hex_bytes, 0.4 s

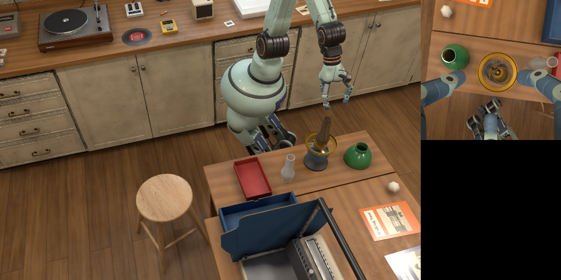R 428 1014 1072, 14 93 -34, -98 19 10, 70, tips 0 -43 147, 38 22 147, -37 21 147. Base. Camera 2130, -2 75 66, 100 3 0

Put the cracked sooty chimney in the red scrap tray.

8058D77E581182B818805800800800800800800800800800800800800
